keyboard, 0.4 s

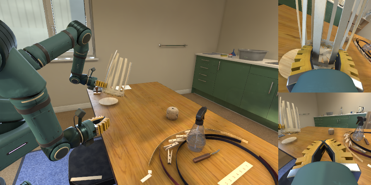R -136 335 556, 62 -1 78, 78 -7 -62, 0. L -233 334 1041, 91 33 25, 33 -22 -92, 53. Camera 1244, 1 35 94, 100 -2 0

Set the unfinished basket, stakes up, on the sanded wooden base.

L> a43 f43 w42 i12 l10 x12
